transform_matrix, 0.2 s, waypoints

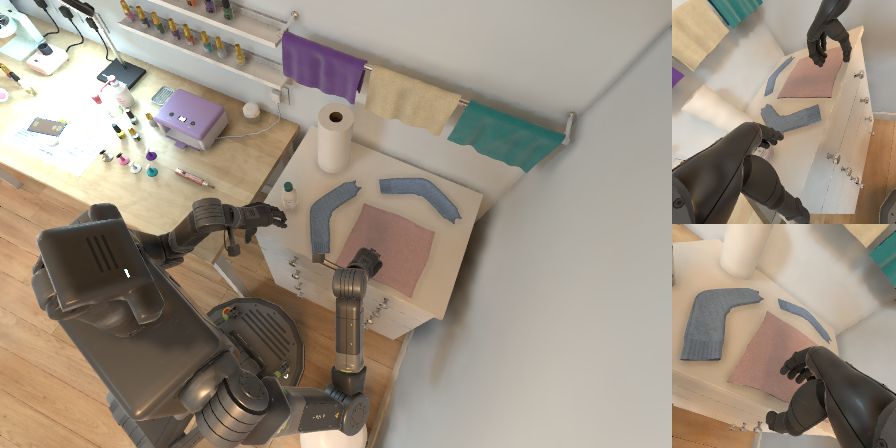R 451 -174 391, 0 0 -100, 98 20 0, 57, tips 15 11 124, 21 82 126, 4 83 125, -12 83 122, -27 89 109. L 334 95 419, 4 -2 -100, -94 33 -5, 96, tips 15 12 123, 21 -106 124, 4 -106 125, -13 -107 122, -28 -104 102. Base. Camera 148 -302 1397, 33 25 -91, 69 -73 5
right matrix: -0.195 0.981 -0.002 0.451 0.981 0.195 0.001 -0.174 0.002 -0.002 -1.000 0.391; gripper: 0.057; thumb: 0.015 0.011 0.124; index: 0.021 0.082 0.126; middle: 0.004 0.083 0.125; ring: -0.012 0.083 0.122; little: -0.027 0.089 0.109
left matrix: -0.329 -0.943 0.044 0.334 -0.944 0.329 -0.018 0.095 0.003 -0.048 -0.999 0.419; gripper: 0.096; thumb: 0.015 0.012 0.123; index: 0.021 -0.106 0.124; middle: 0.004 -0.106 0.125; ring: -0.013 -0.107 0.122; little: -0.028 -0.104 0.102
base: 0.000 0.000 0.000

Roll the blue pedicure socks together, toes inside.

right matrix: -0.271 0.962 -0.002 0.451 0.962 0.271 0.001 -0.154 0.001 -0.002 -1.000 0.389; gripper: 0.050; thumb: 0.015 0.014 0.124; index: 0.021 0.078 0.126; middle: 0.004 0.078 0.125; ring: -0.012 0.078 0.122; little: -0.028 0.084 0.109
left matrix: -0.345 -0.938 0.045 0.333 -0.939 0.344 -0.019 0.104 0.002 -0.049 -0.999 0.421
